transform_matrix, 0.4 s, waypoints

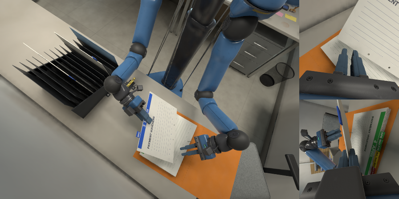R 540 207 161, -7 91 -41, 41 -35 -84, 6. L 513 421 121, 59 -37 -71, -58 -82 -5, 13. Base. Camera 681 260 760, -34 -19 -92, -69 71 11
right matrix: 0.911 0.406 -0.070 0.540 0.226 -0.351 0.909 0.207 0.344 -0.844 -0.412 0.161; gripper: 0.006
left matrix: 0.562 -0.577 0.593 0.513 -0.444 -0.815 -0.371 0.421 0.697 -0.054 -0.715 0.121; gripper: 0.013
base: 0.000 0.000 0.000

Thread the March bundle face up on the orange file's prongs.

right matrix: 0.982 0.184 0.050 0.531 0.001 -0.266 0.964 0.227 0.191 -0.946 -0.261 0.137; gripper: 0.000
left matrix: 0.677 -0.451 0.581 0.481 -0.430 -0.884 -0.185 0.454 0.597 -0.124 -0.793 0.099
